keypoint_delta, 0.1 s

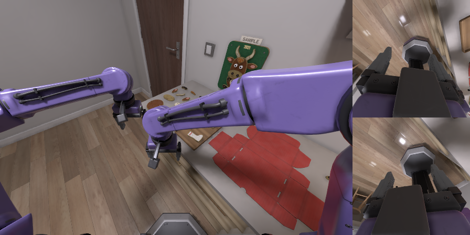R -45 446 224, 0 100 0, 100 0 0, 94. L -181 390 338, 0 100 0, 100 0 1, 94. Base. Head 0 45. Camera 562, 0 71 71, 100 0 0

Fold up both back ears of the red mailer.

R501499499500500501500500501 L501499499500501500500500501 B500500446
